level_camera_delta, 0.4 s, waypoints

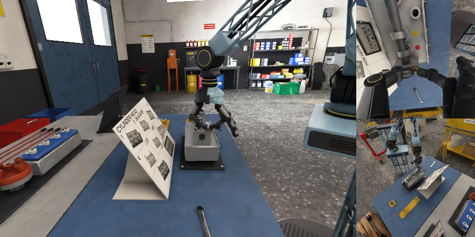R 115 292 696, 0 100 0, 97 0 -26, 6, tips 0 -16 158, 30 105 171, 0 13 161, -30 106 170. Base. Camera 465, -1 33 94, 100 3 0

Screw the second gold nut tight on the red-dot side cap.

R500497500500424500508t500496501i500512492m500505500r500511493 B500500500
